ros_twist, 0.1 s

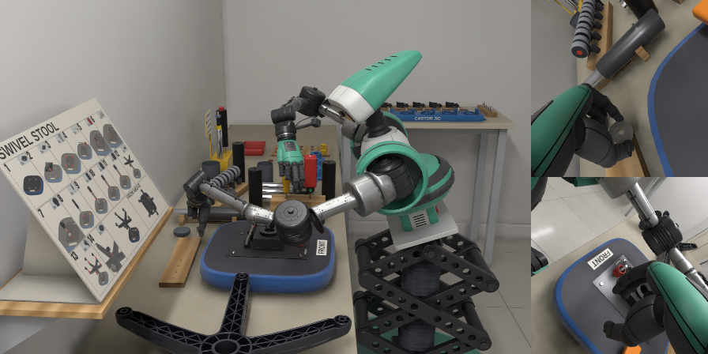R 376 45 196, -1 -2 -100, -26 97 -2, 41, tips 15 19 125, 24 74 125, 6 75 126, -10 40 66, -22 39 60. L 672 67 46, 12 -1 -99, -7 100 -1, 17, tips 15 -24 124, 15 -68 125, 7 -45 63, -10 -42 56, -22 -42 51. Base. Camera 292 1680 777, 10 -94 -32, -99 -10 -2

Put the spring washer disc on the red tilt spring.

right_twist: {linear: {x: 0.000, y: 0.000, z: 0.000}, angular: {x: 0.00, y: 0.00, z: 0.00}}
right_gripper: {position: 0.040}
right_thumb: {thumb_x: 0.000, thumb_y: 0.000, thumb_z: 0.000}
right_index: {index_x: 0.000, index_y: 0.000, index_z: 0.000}
right_middle: {middle_x: 0.000, middle_y: 0.000, middle_z: 0.000}
right_ring: {ring_x: 0.000, ring_y: 0.000, ring_z: 0.000}
right_little: {little_x: 0.000, little_y: 0.000, little_z: 0.000}
left_twist: {linear: {x: -0.005, y: 0.001, z: 0.067}, angular: {x: -0.06, y: 0.02, z: 0.00}}
left_gripper: {position: 0.001}
left_thumb: {thumb_x: 0.000, thumb_y: 0.000, thumb_z: 0.000}
left_index: {index_x: 0.000, index_y: 0.000, index_z: 0.000}
left_middle: {middle_x: 0.000, middle_y: 0.000, middle_z: 0.000}
left_ring: {ring_x: 0.000, ring_y: 0.000, ring_z: 0.000}
left_little: {little_x: 0.000, little_y: 0.000, little_z: 0.000}
cmd_vel: {linear: {x: 0.000, y: 0.000}, angular: {z: 0.00}}
